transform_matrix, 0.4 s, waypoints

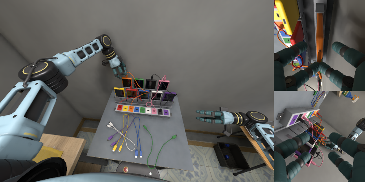R 410 -311 150, 9 97 -21, -58 22 78, 30, tips 19 -23 131, 19 23 131, -19 23 131, -19 -23 131. L 620 165 228, 0 -40 -92, 100 1 0, 38, tips 19 27 131, 19 -27 131, -19 -4 127, -19 4 128. Base. Camera 131 9 619, 66 8 -75, 13 -99 0
right matrix: -0.809 -0.581 0.090 0.410 -0.049 0.220 0.974 -0.311 -0.586 0.784 -0.206 0.150; gripper: 0.030; thumb: 0.019 -0.023 0.131; index: 0.019 0.023 0.131; middle: -0.019 0.023 0.131; ring: -0.019 -0.023 0.131
left matrix: -0.007 1.000 0.004 0.620 0.917 0.008 -0.398 0.165 -0.398 0.001 -0.917 0.228; gripper: 0.038; thumb: 0.019 0.027 0.131; index: 0.019 -0.027 0.131; middle: -0.019 -0.004 0.127; ring: -0.019 0.004 0.128
base: 0.000 0.000 0.000

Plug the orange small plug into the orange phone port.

right matrix: -0.810 -0.578 0.096 0.410 -0.041 0.218 0.975 -0.311 -0.585 0.786 -0.201 0.150; middle: -0.019 0.024 0.131; ring: -0.019 -0.024 0.131
left matrix: -0.007 1.000 0.006 0.620 0.918 0.009 -0.396 0.165 -0.396 0.003 -0.918 0.216; middle: -0.019 0.011 0.118; ring: -0.019 -0.013 0.117
